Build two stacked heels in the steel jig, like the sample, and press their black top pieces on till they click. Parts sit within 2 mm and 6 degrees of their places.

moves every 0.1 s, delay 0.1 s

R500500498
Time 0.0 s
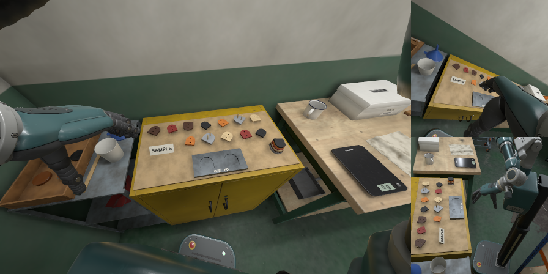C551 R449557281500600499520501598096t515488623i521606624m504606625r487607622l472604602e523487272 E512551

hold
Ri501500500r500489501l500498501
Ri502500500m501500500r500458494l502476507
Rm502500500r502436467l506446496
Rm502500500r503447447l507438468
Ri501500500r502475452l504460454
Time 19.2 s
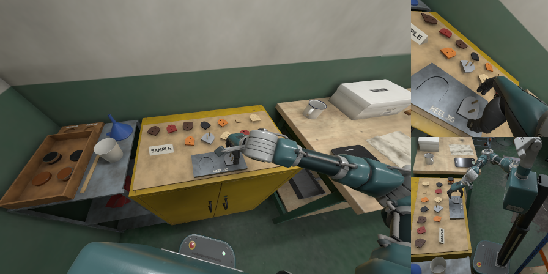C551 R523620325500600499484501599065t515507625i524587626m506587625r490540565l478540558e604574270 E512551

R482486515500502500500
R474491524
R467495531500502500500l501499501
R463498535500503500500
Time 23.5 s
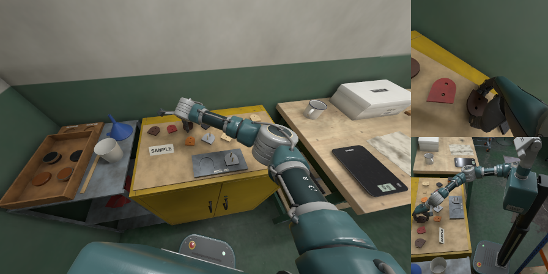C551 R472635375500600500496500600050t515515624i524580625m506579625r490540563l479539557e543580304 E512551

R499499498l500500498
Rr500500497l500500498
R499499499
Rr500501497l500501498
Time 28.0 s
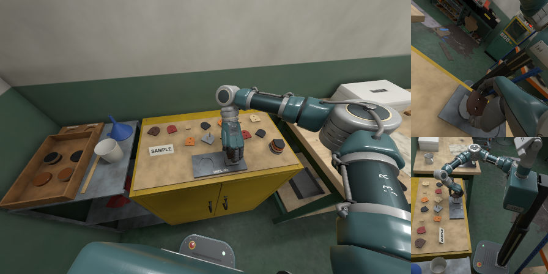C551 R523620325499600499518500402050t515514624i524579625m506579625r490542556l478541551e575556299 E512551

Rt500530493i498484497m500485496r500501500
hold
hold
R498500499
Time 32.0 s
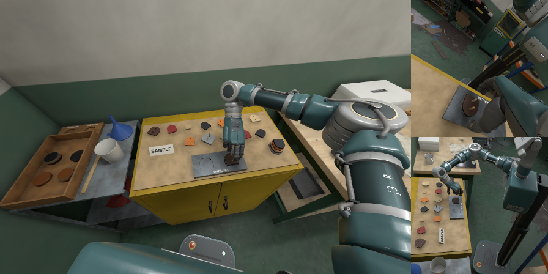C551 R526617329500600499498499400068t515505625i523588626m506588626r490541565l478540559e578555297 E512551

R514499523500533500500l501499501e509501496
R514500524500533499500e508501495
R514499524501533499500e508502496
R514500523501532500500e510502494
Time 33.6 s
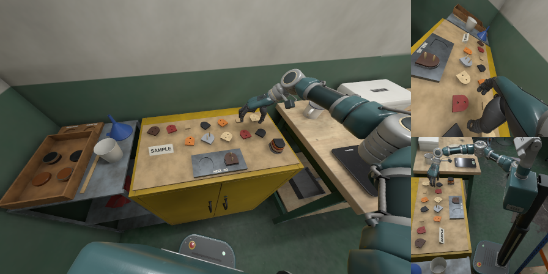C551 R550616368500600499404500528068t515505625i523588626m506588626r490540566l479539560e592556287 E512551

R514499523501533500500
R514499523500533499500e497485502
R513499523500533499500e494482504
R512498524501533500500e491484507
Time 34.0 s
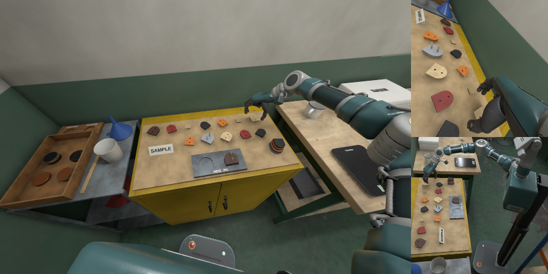C551 R557617378500600499427501568068t515505625i523588626m506588626r490540566l479539560e593552286 E512551

R512500522501530500500e489487507
R511500519501527499500
R509503515500522499500
R506507510500516500500
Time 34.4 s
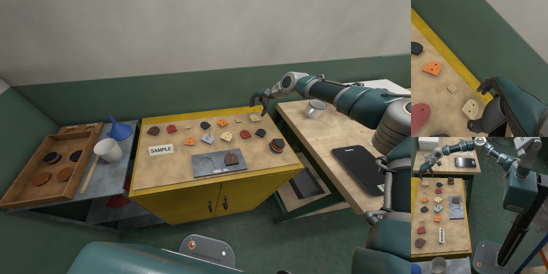C551 R562617388500600499463500593068t515505625i523588626m506588626r490540566l479539560e589546289 E512551

R503511506500511500500
R501512503501506500500
R500510501501503499500
R499505499
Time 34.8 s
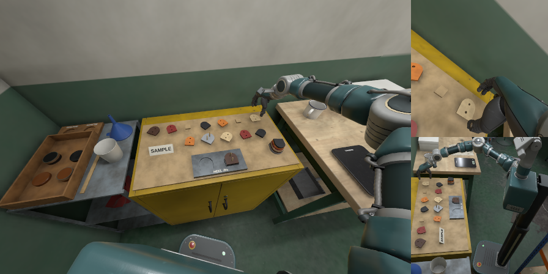C551 R565621392499600500479500598068t515505625i523588626m506588626r490540566l479539560e585546291 E512551

hold
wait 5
R498499498
hold
hold
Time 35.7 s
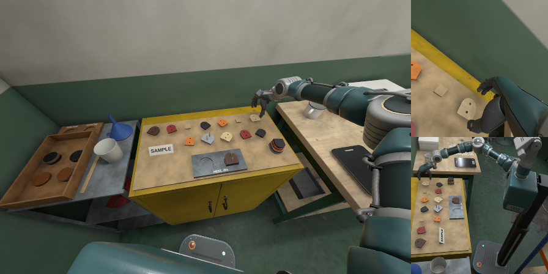C551 R565622392500600500480500598068t515505625i523588626m506588626r490540566l479539560e585546291 E512551

hold
R498506499i500503500
R498512499t501506500i500500499m500497499r500500499l500501499
R498519499t500501500i500501500m500498500r501500500l500501500
R499520500t500502500i500497500m500497500r500500501e495515505
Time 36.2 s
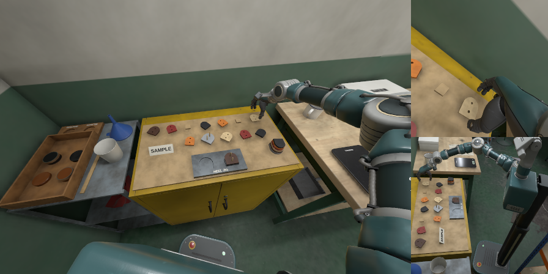C551 R564627392500600500480500598064t515508625i523588625m506586625r490540566l479539559e585549292 E512551

R499520499t500502500i500499500r500500501e495515505
R499516499500500500500t501511499i500495499m500495499r500500498l500500499e495511503
R498511498t500501500i500498500m500500499r500500499l500499500e497511503
R498506498t500505500i500497500m500495500e498509503
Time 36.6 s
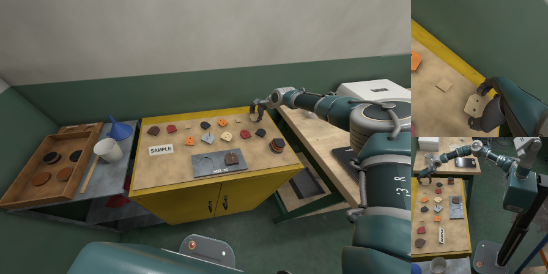C551 R565633392500600500480500598056t515513624i523585625m506583625r490540565l479540559e583552293 E512551

R499503498t500513499i500492500m500490499r500500498l500500498
R499501499t500505500i500495500m500495501r500500501l501500500
Rt500498500i500491500m500501500l500500501
Rt500505500i500498500m500497500l500500501
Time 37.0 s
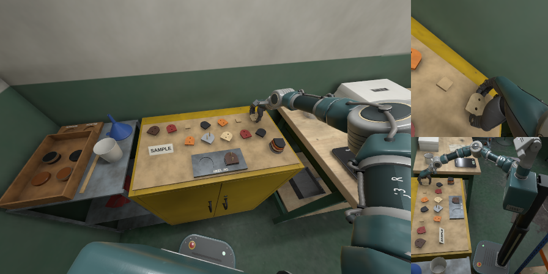C551 R565634392500600500480500598050t515516625i523581625m506580625r490540565l479539558e583553294 E512551

Rt501518497i500493499m500491498r500501498l500501498
Rt502531493i499490498m500487497r500500497l501500497
Rt502530492i499488498m500487496l501501497
R498493498t502530492i499486498m500484496r500500497l501500498
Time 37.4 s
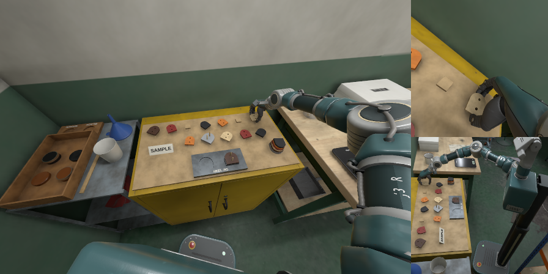C551 R565634392500600500480500598047t515517624i524579625m506579625r490540564l479539557e583553294 E512551

R498486498i499485498r500500497l500500498
R499478498l500500498
R498474496r500500497l500500498
R494469491
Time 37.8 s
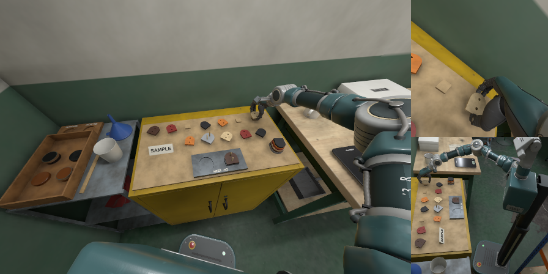C551 R564629392500600500480500598047t515518624i524579625m506579625r491540561l479540555e584550293 E512551

R489467484t503529492r500501497l500501498e512478488
R482473472e518480483
R476482462e522485478
R471491454i498485498r499501498l500501498e524493476
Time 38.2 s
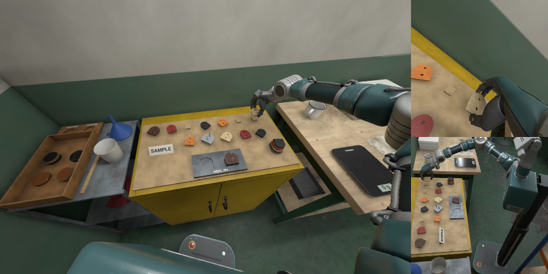C551 R560618383500600500480500598047t516518624i524579625m506579625r491541558l479541553e589541287 E512551

R468496450e521495478
R466499448
R465500447
R466500447r500502500
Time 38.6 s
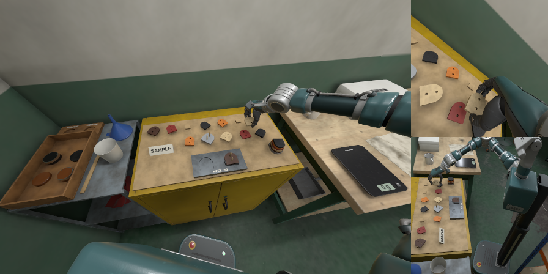C551 R545616361500600500480500598047t516518624i524579625m506579625r490542556l478541551e599537277 E512551

R466501447e508498489
R467501448e506499492
R467501449e503500496
R470501454500500500500e501501499
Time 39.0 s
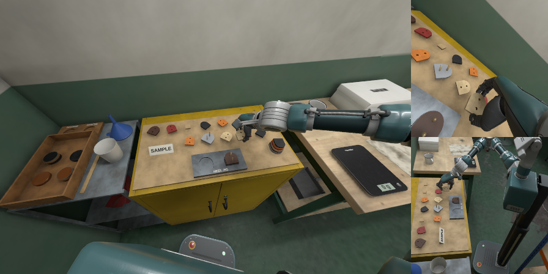C551 R534616342500600500480500598047t516518624i524579625m506579625r490543556l478541551e601536274 E512551

R474502460e499503502
R480505470e499505504
R486508478e497506505
R491510486
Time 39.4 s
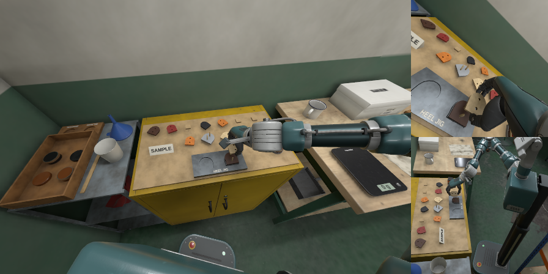C551 R525618327500600501481499598047t516518624i524579625m506579625r490543556l478541551e601537274 E512551

R495510492
R497506497
hold
hold
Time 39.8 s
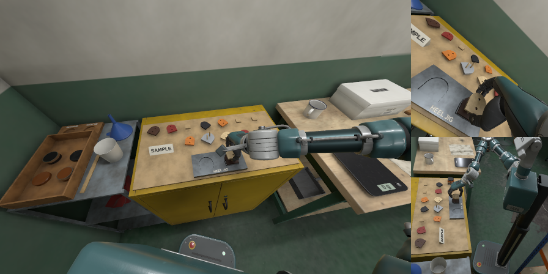C551 R523621324500600500480500598047t516518624i524579625m506579625r490543556l478541551e601539276 E512551

hold
hold
hold
R499500500
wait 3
R499501498
R500503497500499501500
R500504497
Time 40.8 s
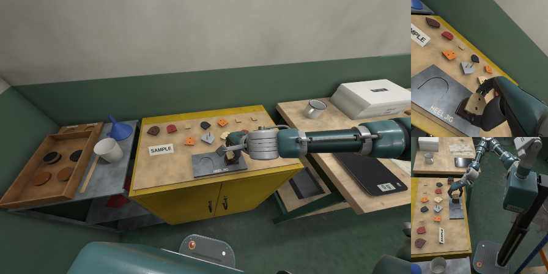C551 R523621324500600500480500598047t516518624i524579625m506579625r490543556l478541551e601540276 E512551

R499504498
R499505499
R499506499
R499505499
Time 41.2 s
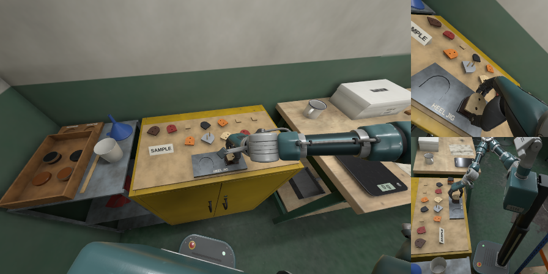C551 R523624324499600500479500598047t516518624i524579625m506579625r490543556l478541551e601542276 E512551

R499505499
R499505499
R499505499
R499505500
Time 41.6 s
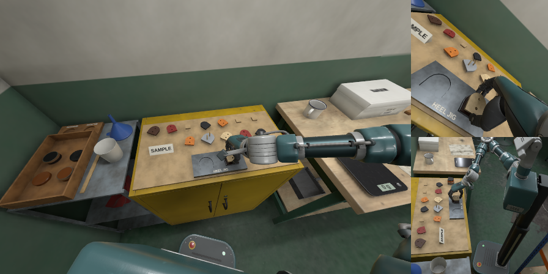C551 R523626324499600500480500598047t516518624i524579625m506579625r490543556l478541551e601543276 E512551

R499506499
R498506499
R498505499
R499504499t501515497i499492499m500492498
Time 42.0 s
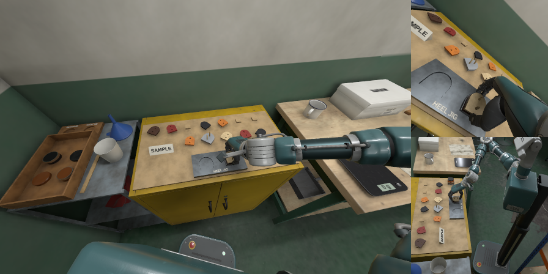C551 R523628324499600500480500598047t516518624i524579625m506579625r490543556l478541551e601545277 E512551

R499503499t499500500i500499500m500499500
R499502499t500499500i500501500m500501500
Rt500499500i500502500m500502500
Rt500499500i500503500m500502500
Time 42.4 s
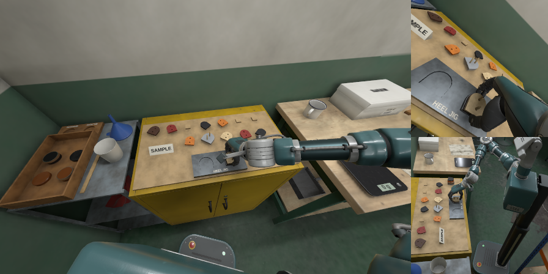C551 R523629324499600500480499598050t516515624i524580625m506581625r490543556l478541551e601546277 E512551

Rt500498500i500503500m500503500
Rt500492500i500506500m500507500r500498503l500500502
Rt500494500i500504500m500505500r500499503l500499503
Ri500501500m500502500r500498506l501498506
R499496499m500498500r500499504l500499503
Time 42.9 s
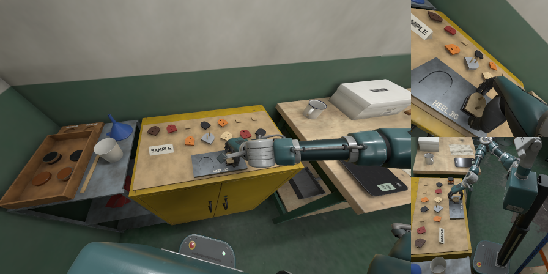C551 R523629324499600500480500598062t516510625i524586626m506587625r490542558l478541552e601546277 E512551

R499489499e501490497
R499481500r500500502l500500502e502485495
R499476500t499500500r500500502e503482493
R501476503t499498500i500502500m500502500r500500502e503483492
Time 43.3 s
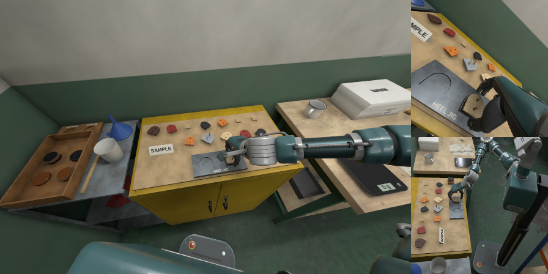C551 R523625324499600500479500598062t516508624i524585626m506585625r490541562l478540556e601543276 E512551

R504481508500499500500r500500502l500500502e503486492
R509487517500498500500t500498500e502490493
R514491526500497500500m500501500e503492493
R519494534500496500500r500499501l501500501e503494494
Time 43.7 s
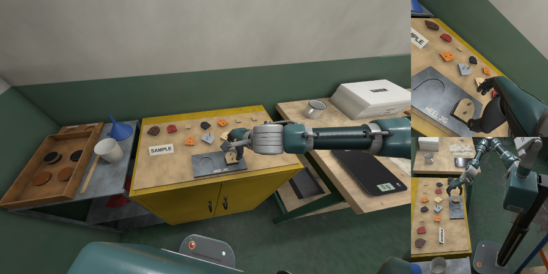C551 R526617329499600500478500597065t515507624i524587626m506587625r490541565l478540559e602536273 E512551

R522497539500496500500e499495499
R524499542500496499500l501499501
R524499543500496499500e497503505
R522500540501496499500e499512506
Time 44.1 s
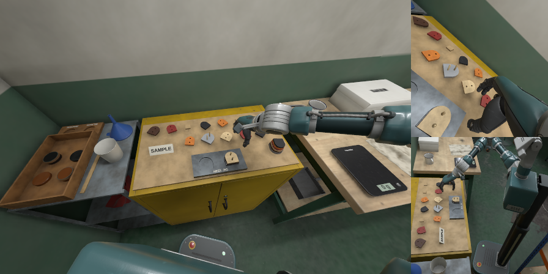C551 R535616343499600499473500596066t515506624i524587626m506587625r490540566l479539560e602535273 E512551

R520501534501496500500
R516504526500497500500
R511507519500498500500
R506510513
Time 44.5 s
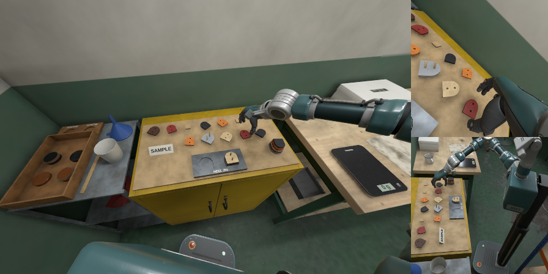C551 R544618359499600499467501595066t515506624i524587626m506587625r490540566l479539560e600539276 E512551

R503512507501499499500
R501510503
R500505500
R499501499
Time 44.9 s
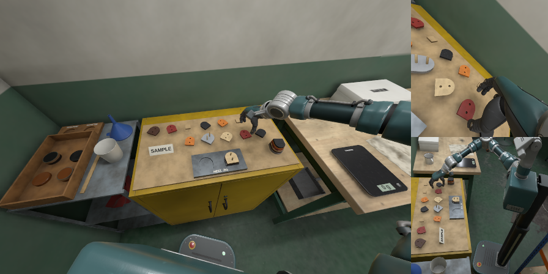C551 R546622362500600500466500594066t515506624i524587626m506587625r490540566l479539560e599541278 E512551

R498500499500500500500
R498500499
hold
R499502499t500502500i499499500m500499500
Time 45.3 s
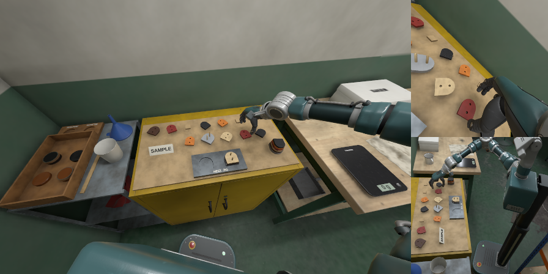C551 R546622362500600499466500594066t515506624i524587626m506587625r490540566l479539560e599542278 E512551

R499508498t500508500i499496500m500496500r500500498l500501498
R499515498t500502500i500499500m500499500r500501500l500500499
R499520499t500509500i500495500m500495500r500500499l500500499e497508505
R499522499t500498500i501500500m500499500r500500501l500500501
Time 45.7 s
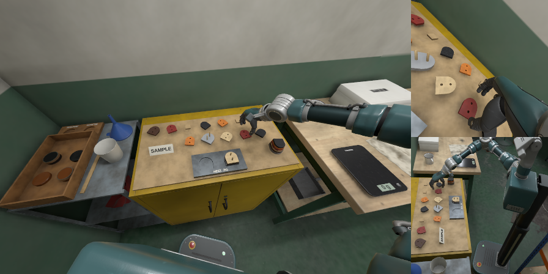C551 R546627362500600500466500594059t515511625i524585626m506585625r490540565l479539559e599544279 E512551

R498519499m500499500
R499514498i500501500m500502500
R499509499m500501500
R499505499t500506500i499494500m500494500
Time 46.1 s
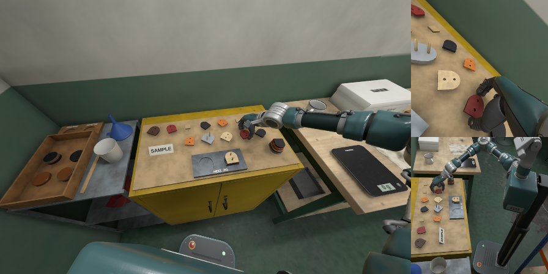C551 R546633362500600499466501594059t515510625i524584626m506584625r490540566l479539560e598547280 E512551

R498503499t500512500i500489500m500488500
Ri500488500m500488500
Rt500501500i500500499m500499500
Rt501512498i499497499m500497498r500500498l500500499
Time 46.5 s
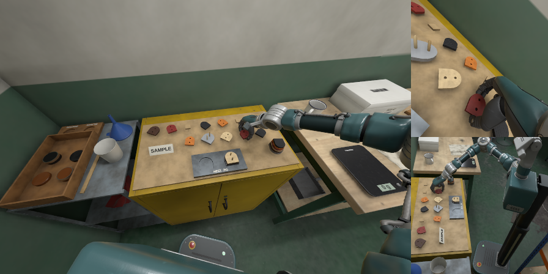C551 R546635362500600500466500594047t515514625i524577626m507577626r490540566l479539560e598548280 E512551

Rt502524495i499493498m499492497r500500497l501500497
R499500499t502529493i499488498m499488496
R499496499t502526494i499487498r500500497
R499490499t502528493i499483497m500484496r500500497l501500498
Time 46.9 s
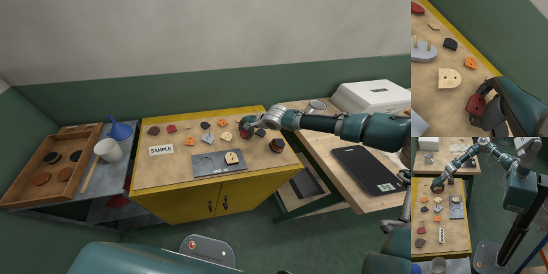C551 R546635362500600499466500594045t515517624i524578625m506578625r490540563l479539557e598548280 E512551

R498482499l500500498
R498477498r500500497l500500498
R496472494i498485497r500500497l500500498e503483493
R492468487500501500500e504481491
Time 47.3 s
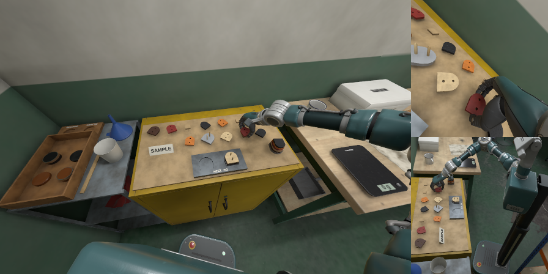C551 R546628362500600500466500594045t515517624i525577625m506577625r490540560l479539555e599543278 E512551

R485470477500503500500r500501498l500501498e506482488
R477477465500505500500e507487487
R471487455500506500500e507494489
R468495449500506500500r499501499l500501498e506499492
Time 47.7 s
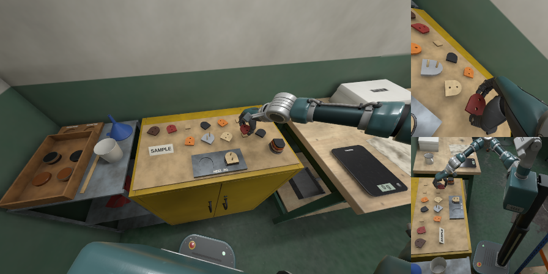C551 R539617351500600500471500596045t515517624i524577625m506577625r491541558l479540553e602537273 E512551

R468500449499506500500e503501497
R471502454499505500500e500503501
R476504464499504500500r500501499l500501499e497504505
R482507473499503500500
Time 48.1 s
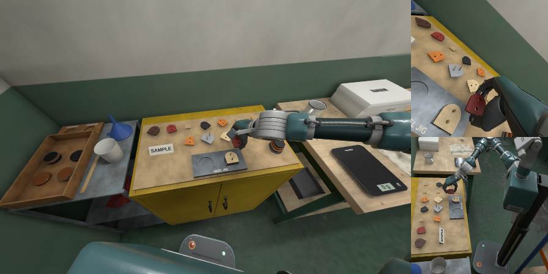C551 R527617332500600500479500598045t515517624i524577625m506577625r490541557l478541551e602538273 E512551

R487509482500502500500
R492510489500501500500
R496509494
hold
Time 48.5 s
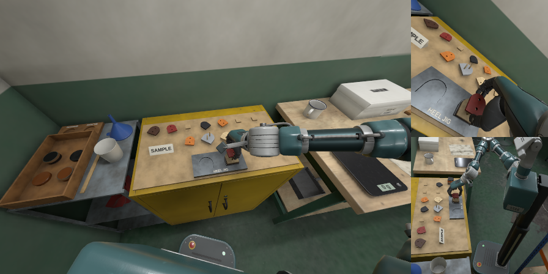C551 R523620325500600500481500598045t515517624i524577625m506577625r490542556l478542550e601541276 E512551

hold
hold
R499500499
R499501498
R500503497
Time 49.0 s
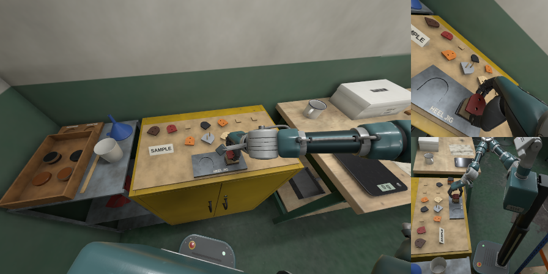C551 R523621325500600500481500598045t515517624i524577625m506577625r490542556l478542550e601542276 E512551

R500504498
R499505499
R499505500
R499505499
